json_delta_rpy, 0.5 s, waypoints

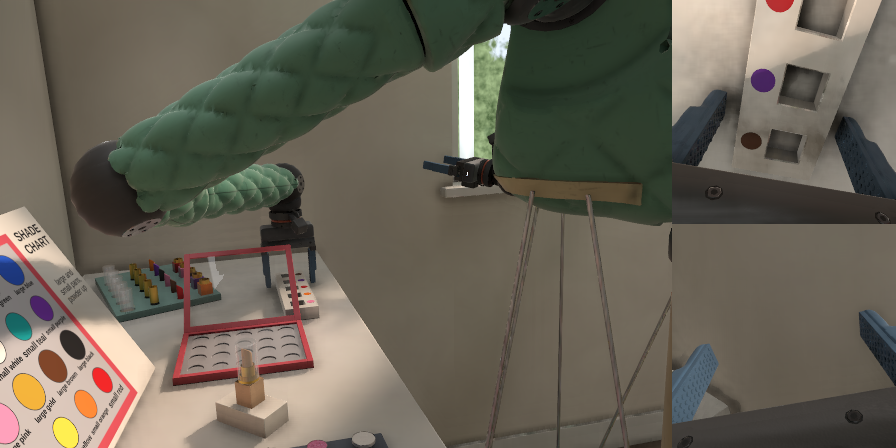R 510 -449 1004, 99 -2 17, -2 -100 1, 110. L 644 21 800, -1 0 -100, 69 72 0, 85. Base. Camera -110 883 1155, 57 -79 -20, -82 -58 -5

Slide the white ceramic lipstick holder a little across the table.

{"right": {"position": {"x": -0.1, "y": -0.3, "z": -0.2}}, "left": {"position": {"x": -0.1, "y": 0.0, "z": -0.6}, "grip": 0.49}}
